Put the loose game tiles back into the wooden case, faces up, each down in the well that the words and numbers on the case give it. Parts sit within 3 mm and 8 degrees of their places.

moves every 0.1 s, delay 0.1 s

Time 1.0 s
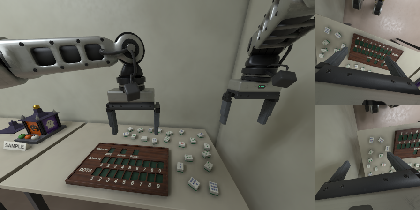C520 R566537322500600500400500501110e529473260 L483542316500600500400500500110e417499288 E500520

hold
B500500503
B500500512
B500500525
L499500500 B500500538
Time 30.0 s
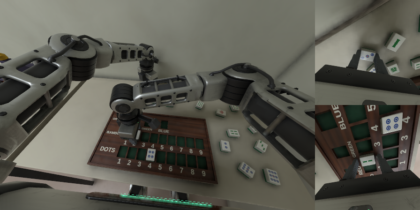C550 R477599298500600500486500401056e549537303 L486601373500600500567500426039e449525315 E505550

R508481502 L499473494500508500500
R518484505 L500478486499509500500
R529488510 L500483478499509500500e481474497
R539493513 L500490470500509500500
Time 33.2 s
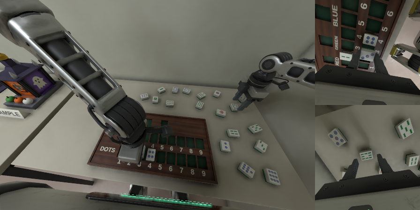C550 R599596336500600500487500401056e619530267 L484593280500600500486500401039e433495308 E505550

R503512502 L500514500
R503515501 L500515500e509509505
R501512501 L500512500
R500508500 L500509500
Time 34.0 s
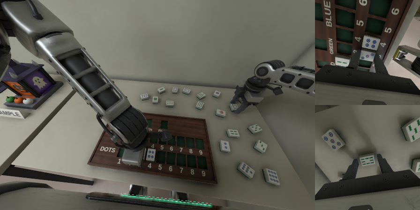C550 R600603336500600500487500401056e618533268 L484601280500600500486500401039e437500310 E505550

hold
L500501500500500500500
hold
R500498500 L500498500
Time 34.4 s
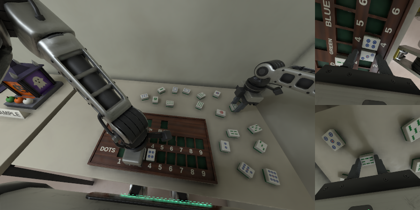C550 R600603336500600500487500401039e618533268 L484601280500600500486500401056e437500310 E505550

R500488500 L500491499500502500500
R499477500 L500484500500505501500
R496473497 L501481505500508501500
R491475494e503489497 L502483513500510501500
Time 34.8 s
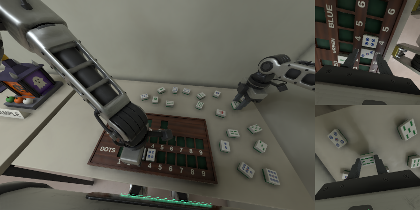C550 R599596336500600501487500401039e619530267 L484595281499600500479500402056e435496308 E505550

R482481488e504491494 L505487525500511501500
R474487482e504493494 L507491535500512501516
R467493477 L509495544501512501500
R463496474499501500500 L511497549501512501500
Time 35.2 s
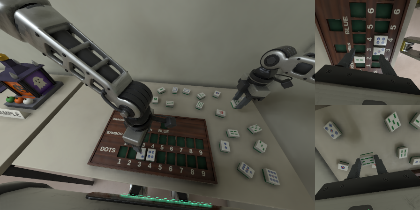C550 R591590330500600501487501401039e620527265 L487591292498600501465500406072e432493307 E505550

R461498473 L512499552501512501500
R461500473 L511500552501512501500e505510505
R461501473 L511500552501512501500e508510505
R461500473 L511500552501512501500e510513506
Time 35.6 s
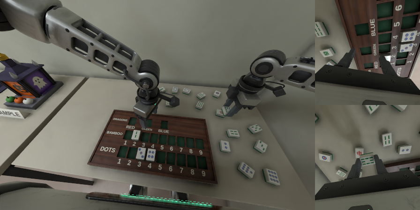C550 R572589317500600500486500401039e620527264 L492591317496600502448500415072e433498309 E505550

R461500473 L511500552501512501500e512515507
R462500473 L511500552501512501500e515516507
R462500473 L512500553501512501500e519518507
R461500473 L512500553502512501500e521519506
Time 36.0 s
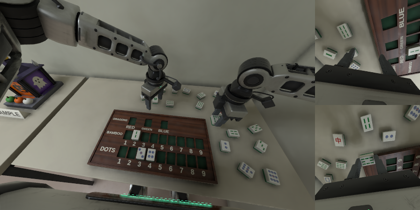C550 R557589307500600500487500401039e618528268 L497591336495600503435499424072e437504311 E505550

R461501473 L511501553502512500500e525521506
R462502473 L511502552502511500500
R466504476 L511505548502511501500
R470507479 L510508541502512501500
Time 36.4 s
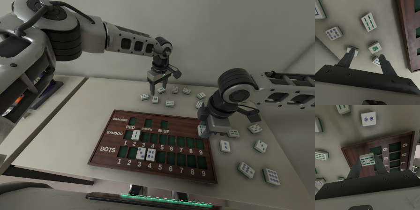C550 R539590295500600500487500401039e609530280 L502592361495600505422500437072e452516314 E505550

R479509485 L506511529502510501500
R487509491 L503512518502507500500
R494506496 L502508508
R498502499
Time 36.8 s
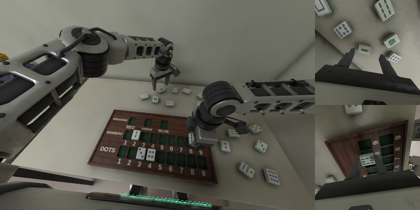C550 R533593290500600500487500401039e605533284 L504596369495600507416500446072e459523313 E505550

hold
L500500501500500500500
hold
hold
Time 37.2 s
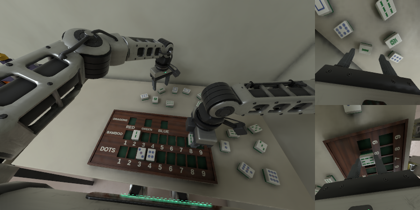C550 R532593290500600500487500401039e604533285 L504596370496600507416500446072e460524313 E505550

R500507501e498500501 L500507500
R499514501 L500514500
R499515501 L500515500
R500512500 L501512500
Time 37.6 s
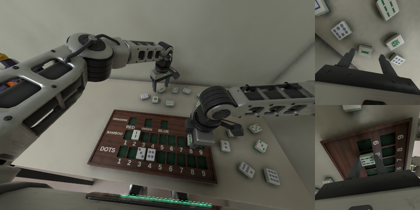C550 R532597291500600500486500401039e604533285 L504600370496600507416500446072e461526313 E505550

R500508500 L501509500
R500506500 L500506500
hold
R500501500
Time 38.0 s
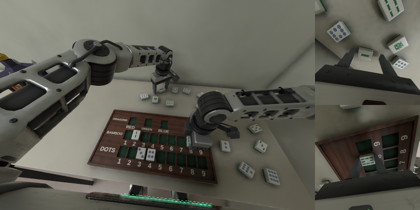C550 R532600291500600500487500401039e604536285 L504603370496600507416500446072e462529312 E505550

hold
R500501500500500500517 L500500500500499500460
L500500500500499500460
L500500500500500500460
hold
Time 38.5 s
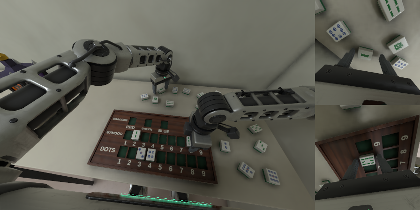C550 R532600291500600500487500401056e604536285 L504603370495600507416500445072e462529312 E505550

hold
L500500500500500500460
hold
hold
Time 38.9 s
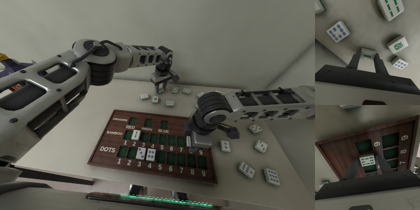C550 R532600291500600500487500401056e604536285 L504603370496600508416500446039e462529312 E505550

R500496500500501500500 L500494500500499500500
R500489500500503500500 L500483500500496500500
R503484500500506500500 L499474498500492500500
R507483500500508500500 L496473493500489500500
R516486499500510500500 L492478484500488500500
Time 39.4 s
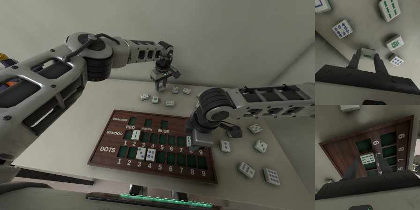C550 R533596291500600500480500402056e605533284 L504596369495600507421500439039e459522313 E505550

R526489499500510500500 L486484474499488500500
R536493498500510500500 L481489464499487500500e463468499
R542497498500510500500 L478494457500487500500e463470497
R545499498500510500500 L476498453500487500500
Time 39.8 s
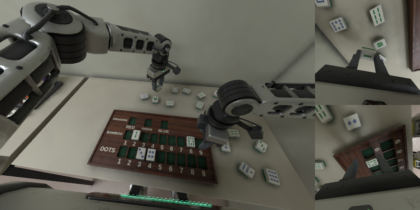C550 R545591290500600500466500406056e617530270 L497589357494600506434501425039e443509313 E505550

R546500498500510499500 L476500453499487500500
R546500498500510499500 L476500453499487500500
R546500498500510500500 L476500453499487501500
R546500498500510500500 L476500453499487500500e477483489
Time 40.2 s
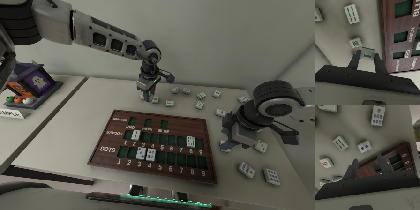C550 R565591289500600500452500412056e627528248 L487589337493600505449501414039e430501309 E505550

R547500498500510499500 L476500453499487500500
R546500498500510499500 L476501453499487500500e474493489
R546501498500510500500 L476501453499487500500e472501490
R543503498500511500500 L478503456500487500500e476502491
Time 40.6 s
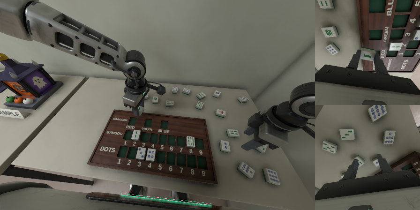C550 R585591288500600500440500420056e629526229 L476589317492600503466500406039e418497305 E505550

R539506498499511499500 L480505460500488501500e478506493
R531510499500509499500 L484508469499489501500e482513497
R520512499500507500500 L490510480499491500500
R511509499500504500500 L495508489500494500500
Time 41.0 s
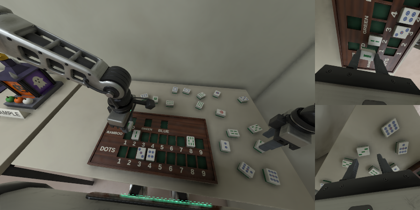C550 R600595287500600500429500430056e628525222 L469592301492600501483500401039e411501303 E505550

R505505500 L498504495
hold
hold
hold
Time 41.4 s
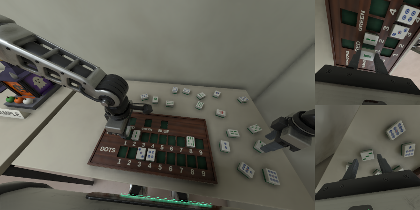C550 R602597287500600500427500431056e628525222 L468593299491600501487500401039e411502303 E505550

R500506500 L499507500
R500513499 L499514499e499515504
R501514499500501500500 L500516499e498519505
R500511500 L500513500e498516504
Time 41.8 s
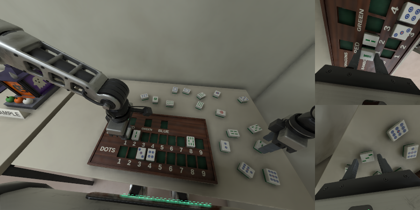C550 R602600287500600500427500431056e628525222 L468597299491600501486500401039e411504304 E505550

R500508500 L500509500e500510503
R500506500 L499507500
R500503500
L499502500
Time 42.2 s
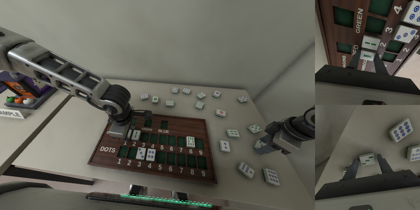C550 R602604287500600500427500432056e628526224 L468601299491600501486500401039e410510305 E505550

hold
R500500500500500500474 L499502500500500500517
hold
hold
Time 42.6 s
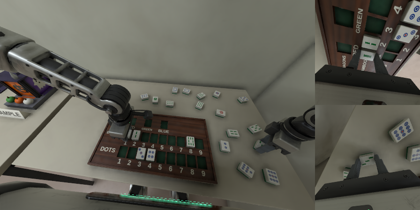C550 R602604287500600500427500432039e628526224 L468601299491600502486500401053e410510305 E505550

hold
R500498500 L500499500
R500487500500498500500 L500492500
R499476500500496500500 L500485500500499500500
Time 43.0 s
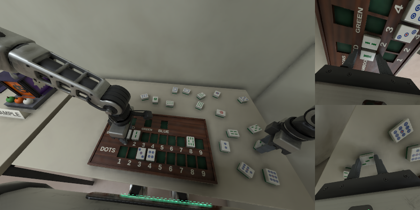C550 R602603287500600500427500432039e628526223 L467601299491600501486500401056e410510305 E505550

R494472500500495500500 L501482502
R487474501500493500500 L503483506500499499500
R476480503500492500500 L506487511499499499500
R464487503500492500500 L510492516499499499500
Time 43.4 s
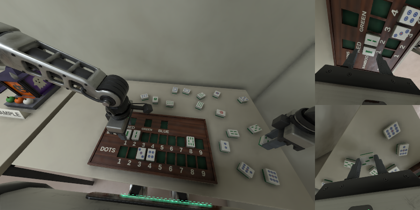C550 R598591287500600500433500426039e628525222 L468594301492600501488500401056e409506303 E505550

R454493504500493500500 L512496521500499499500
R449496504500493500500 L513498523
R447498504499492500500e496504550 L513499524500499499500
R446500504500492500500e492502554 L513499524
